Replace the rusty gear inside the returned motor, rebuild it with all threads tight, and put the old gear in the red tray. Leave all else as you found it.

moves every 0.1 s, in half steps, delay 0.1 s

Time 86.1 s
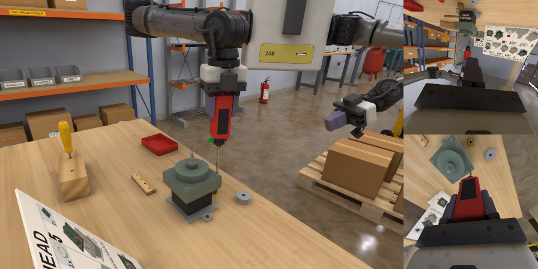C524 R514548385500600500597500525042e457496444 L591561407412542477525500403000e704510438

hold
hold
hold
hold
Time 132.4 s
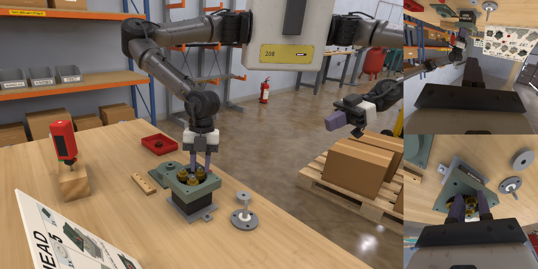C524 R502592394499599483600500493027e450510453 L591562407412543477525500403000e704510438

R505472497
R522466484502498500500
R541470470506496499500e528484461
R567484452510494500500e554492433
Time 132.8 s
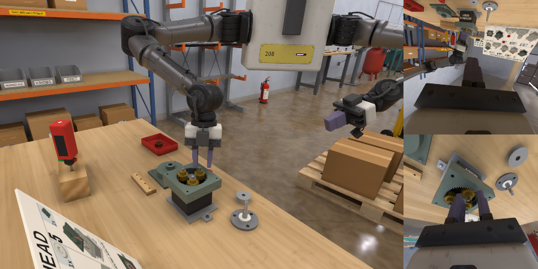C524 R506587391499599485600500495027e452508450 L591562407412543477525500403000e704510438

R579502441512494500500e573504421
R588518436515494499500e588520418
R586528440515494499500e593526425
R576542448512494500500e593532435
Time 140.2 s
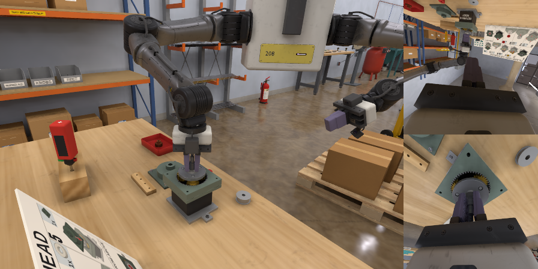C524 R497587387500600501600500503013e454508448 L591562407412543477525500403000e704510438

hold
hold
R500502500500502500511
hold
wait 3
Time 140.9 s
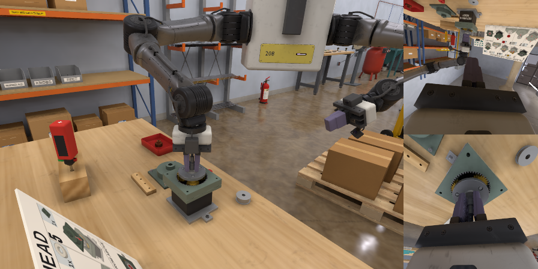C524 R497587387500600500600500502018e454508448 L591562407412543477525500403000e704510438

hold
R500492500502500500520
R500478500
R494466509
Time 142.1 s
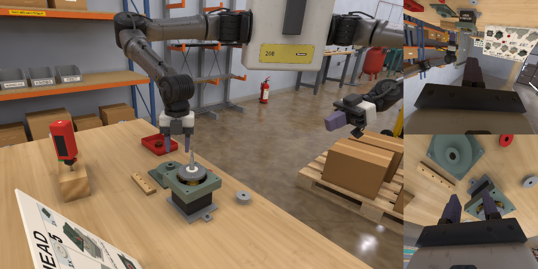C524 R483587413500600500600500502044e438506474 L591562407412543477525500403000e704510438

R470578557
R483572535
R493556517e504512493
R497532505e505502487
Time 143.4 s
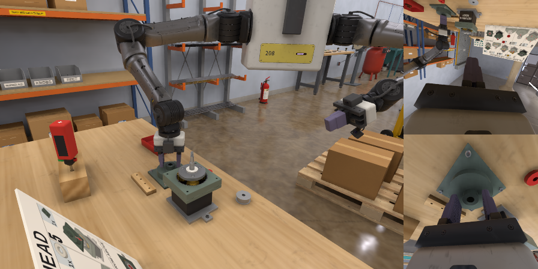C524 R477608424500600500600500502044e438511475 L591562407412543477525500403000e704510438

R500512500
hold
hold
R500498500500500500460
R500500500500500500460
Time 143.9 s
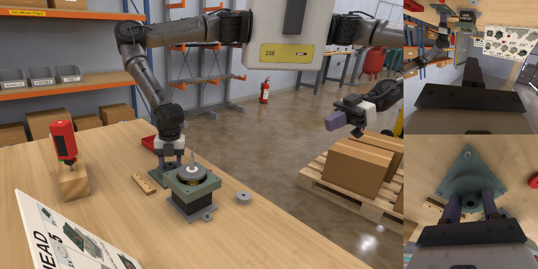C524 R477610424500600500600500502044e439512474 L591562407412543477525500403000e704510438

R500500500500500500460
R500500500500500500461
hold
hold
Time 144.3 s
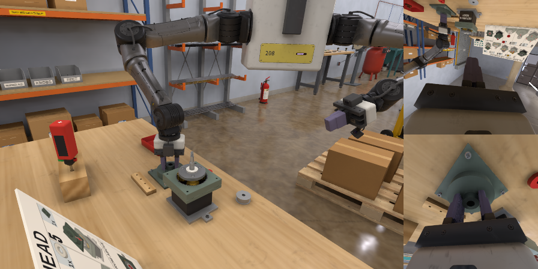C524 R477610424500600500600500502031e439512474 L591562407412543477525500403000e704510438

hold
hold
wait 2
R500484500
R500464500
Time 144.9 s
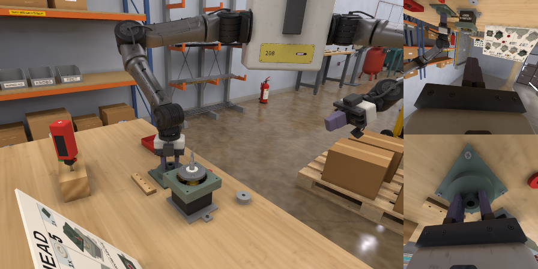C524 R477609424500600500600500502031e438512475 L591562407412543477525500403000e704510438

R500434498
R501408496
R502390492
R504386489
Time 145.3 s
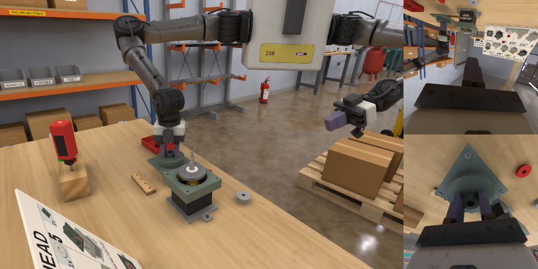C524 R477592424500600500600500502031e435506482 L591562407412543477525500403000e704510438

R508386481
R513390474
R520410461e504476478
R527434448e511480453
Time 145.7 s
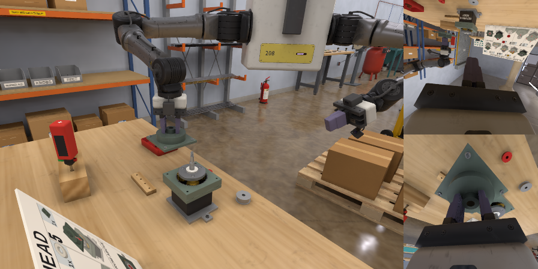C524 R480571419500600500600500502031e435502483 L591562407412543477525500403000e704510438

R537458430e523484429
R543472417e534488415
R550478406
R550480402
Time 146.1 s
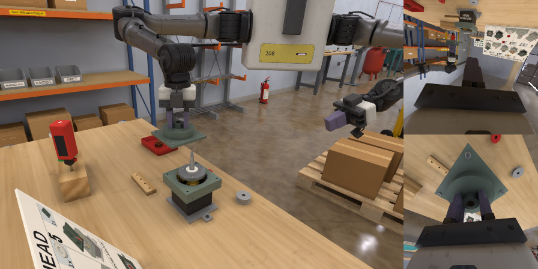C524 R488564403500600501600500502031e441499466 L591562407412543477525500403000e704510438

R547488411
R537498430
R521510457498498500500
R508516479
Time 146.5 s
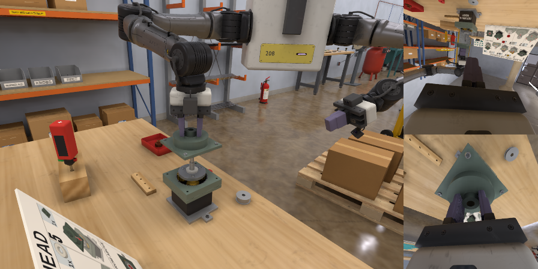C524 R497564388500600501600500503031e450499452 L591562407412543477525500403000e704510438

R501512496
R500504500
hold
hold
hold
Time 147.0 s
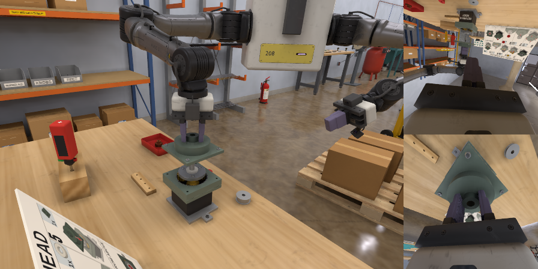C524 R497566387500600500600500503031e450500452 L591562407412543477525500403000e704510438

R500512500
R500528500e503502495
R500546500
R498552498
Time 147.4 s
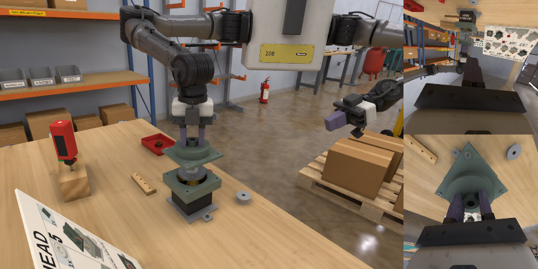C524 R497571387500600500600500503031e451501451 L591562407412543477525500403000e704510438

R498548500
R500534500
R500520500
R500512500
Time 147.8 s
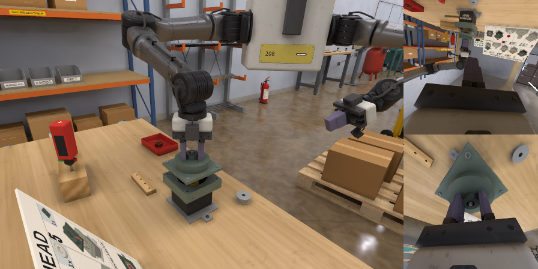C524 R497580387500600500600500503031e452505450 L591562407412543477525500403000e704510438

hold
hold
hold
R500506500
R500516500
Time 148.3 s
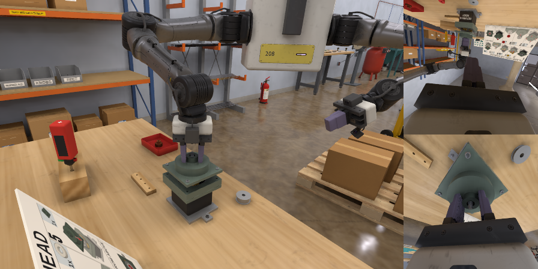C524 R497580387500600500600500503031e452505449 L591562407412543477525500403000e704510438

R500522500
R500520500
R500514498
R500508498
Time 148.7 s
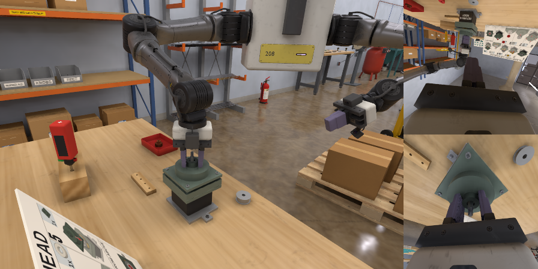C524 R497585387500600500600500503031e453507449 L591562407412543477525500403000e704510438

hold
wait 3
R500502500500500500510
hold
hold
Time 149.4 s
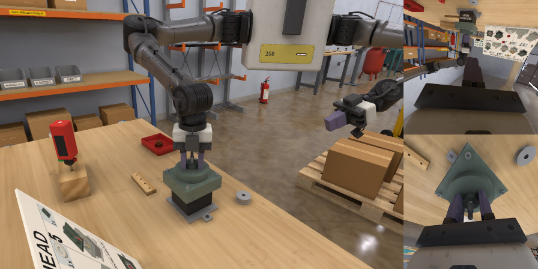C524 R497586387500600500600500503031e453508449 L591562407412543477525500403000e704510438

hold
hold
hold
R500492500500500500523
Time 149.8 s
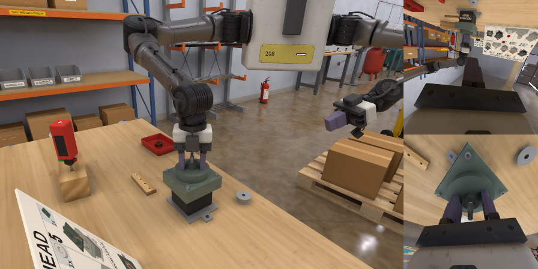C524 R497586387500600500600500503041e453508449 L591562407412543477525500403000e704510438

R500478500
R494456501
R481434502
R458424506e473462533
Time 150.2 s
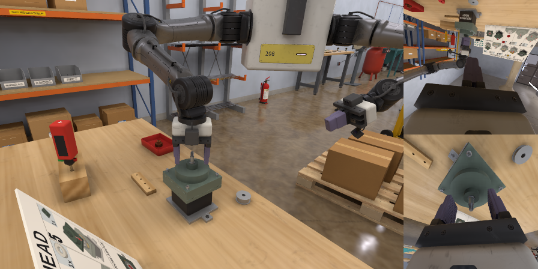C524 R495578387500600500600500503064e451505451 L591562407412543477525500403000e704510438

R433430511
R411446515
R398462518
R392474519
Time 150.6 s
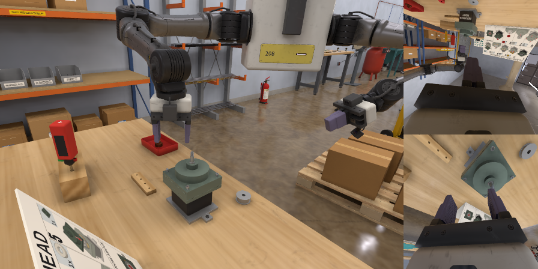C524 R478566390500600500600500503064e444500461 L591562407412543477525500403000e704510438

R390482519
R390482519e476494548
R392484519500502502500e481494543
R391484517e486496538
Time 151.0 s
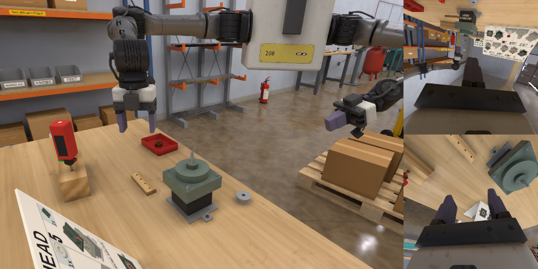C524 R456562394500600500600500502064e439499472 L591561407412543477525500403000e704509438

R391486517e489500533
R390484519e491500527
R392484519e494498521
R392484519500500500500
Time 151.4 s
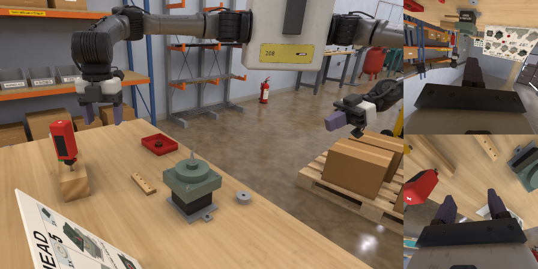C524 R433559397500600500600500502064e436499478 L591562407412543477525500403000e704510438

R391484517
R397490516
R409498514
R434508511
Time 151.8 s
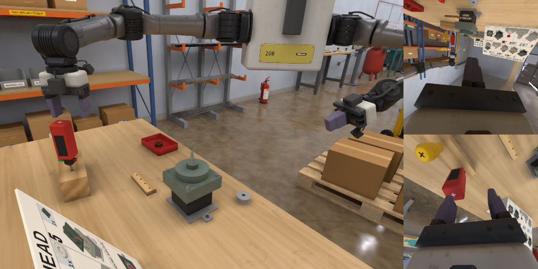C524 R412556400501600500600499502064e437499478 L591562407412543477525500403000e704510438

R464516505
R487516502
R496510499
hold
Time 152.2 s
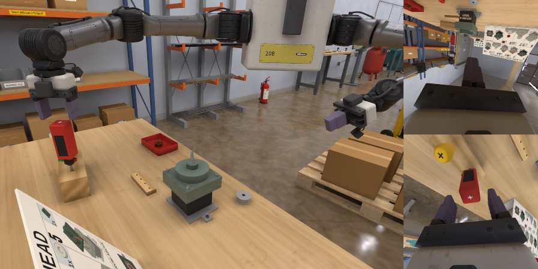C524 R407559401500600500600500502064e437500476 L591562407412543477525500403000e704510438

hold
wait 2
R500512500
R500524498502500500500
R499544496
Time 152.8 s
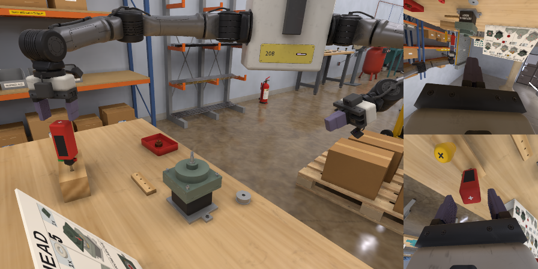C524 R407561401500600500600500502064e437501475 L591562407412543477525500403000e704510438

R499554494502498498500
R500554498e508510479
R500544498e507510485
R498530498e506508493
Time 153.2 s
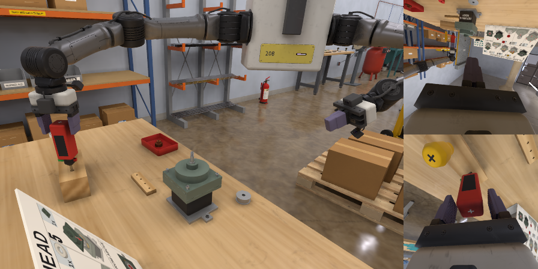C524 R407571400501600502600499503064e439504471 L591562407412543477525500403000e704510438

R500520500
hold
R500502500
hold
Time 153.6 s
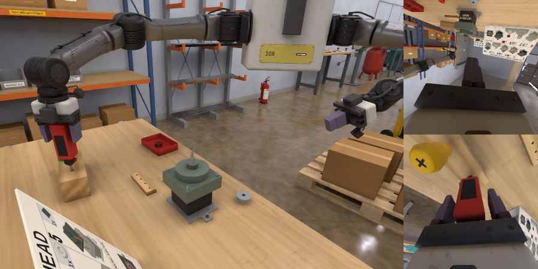C524 R407574400501600501600499503064e439505471 L591562407412543477525500403000e704510438

R500500500500500500460
R500500500500500500460
R500500500500500500460
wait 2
R500500500500500500460
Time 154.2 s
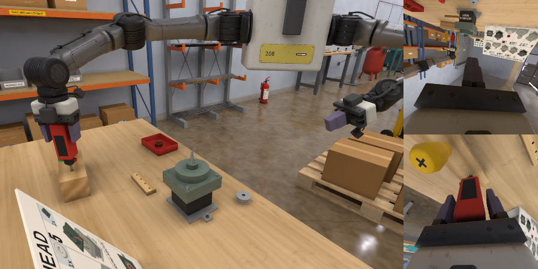C524 R407574400501600501600499503050e439505471 L591562407412543477525500403000e704510438

R500500500500500500460
R500500500500500500490
R500500500500500500490
R500500500500500500490
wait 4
R500486500
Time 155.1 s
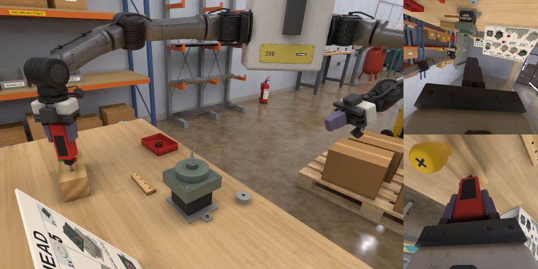C524 R407574400501600501600499503042e439505471 L591562407412543477525500403000e704510438

R500468500
R498438500
R498414500
R500394500500492500500
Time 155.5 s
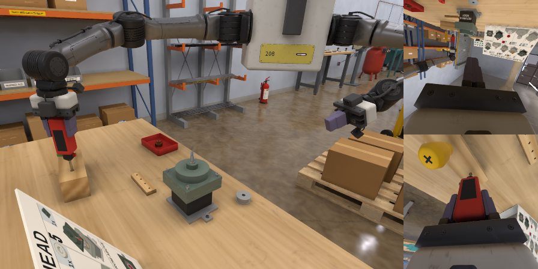C524 R407568400500600501600499503042e439503472 L591562407412543477525500403000e704510438

R508388500500482500500
R529398500500464500500
R553416499500446500500
R574440499500434500500e493480523
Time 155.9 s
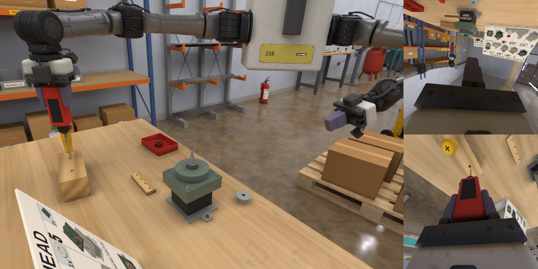C524 R410545400500600501598500521042e436496478 L591562407412543477525500403000e704510438

R584458499500428500500
R588474499500424500500
R588484499500422498500
R586492499500420498500
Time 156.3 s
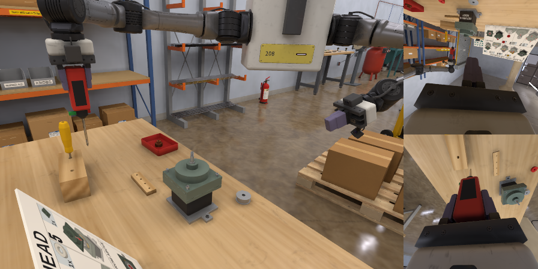C524 R427537401499600501575501566042e435494482 L591562407412543477525500403000e704510438

R584494499500420498500 L496500499
R582498498500420498500 L484500497
R580502498500420498500 L468500496
R578504497500420500500e504492491 L443500490500502502500
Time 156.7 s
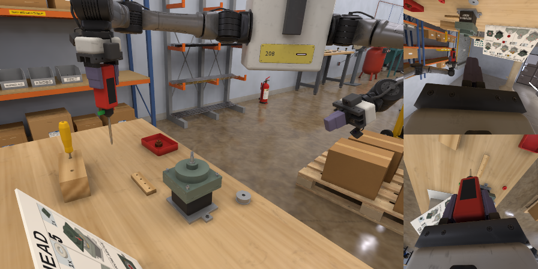C524 R444536401499600500527500596042e435495481 L589562407412543477525500403000e701511436

R580504500500418500500 L421500488500506502500
R578504499500420498500 L403498486500510500500
R578506499500420498500 L393498486500514500500
R580506500500422498500 L391498486500516500500
